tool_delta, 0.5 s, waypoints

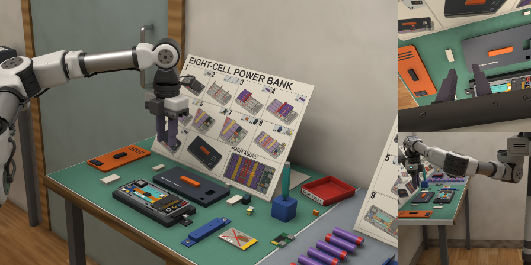R -67 511 1195, 1 100 0, 74 0 -67, 30. Base. Camera 1466, 1 38 92, 100 -3 0

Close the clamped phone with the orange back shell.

R476348548501500499500 B500500500
